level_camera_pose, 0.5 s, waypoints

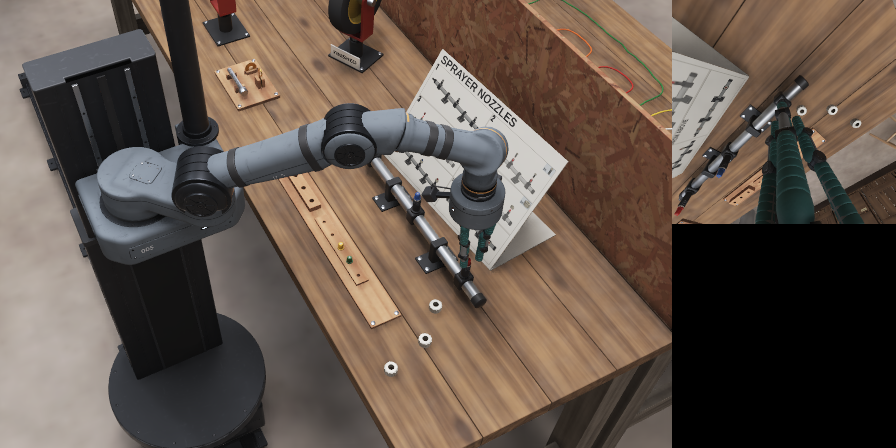R 272 1290 981, 5 100 0, 42 -2 -91, 26. Base. Camera 1426, 0 77 64, 100 0 0
R568822495505600500542498409026 B500500500

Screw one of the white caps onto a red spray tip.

R558828482505600500542498409040
